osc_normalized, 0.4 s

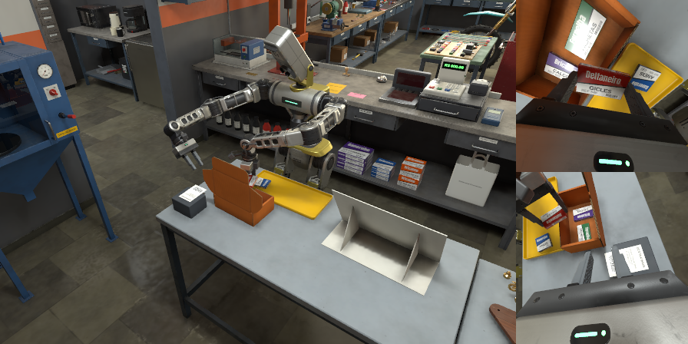R 598 -192 1003, -1 69 -72, 100 2 0, 34. L 443 0 915, -1 1 -100, -94 -34 0, 83. Base. Camera 1460 919 1883, -63 -54 -56, -64 77 -3

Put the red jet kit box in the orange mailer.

[0.000, 0.000, 0.000, 0.000, 0.000, 0.000, 0.38, 0.365, -0.189, -0.013, -0.003, 0.000, -0.431, -0.43, 0.000, 0.000, 0.000]
